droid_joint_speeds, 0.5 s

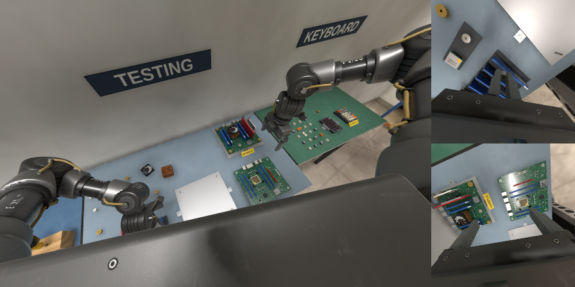R joints 103 48 -124 118 -65 -4 60, 441 -338 272, 0 -1 -100, -99 -13 0, 110. L joints 58 29 -124 127 -63 -52 -44, 217 223 76, 0 -1 -100, -74 -67 0, 12. Torso joints 930. Base. Camera 119 -14 813, 53 -11 -84, -20 -98 0

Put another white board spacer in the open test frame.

[0.00, -0.01, 0.00, 0.00, 0.00, 0.00, 0.01, 0.00, -0.04, -0.91, -0.24, -0.17, -0.29, 0.08, 1.02, 1.00, 0.000, 0.000, 0.000, 0.000]
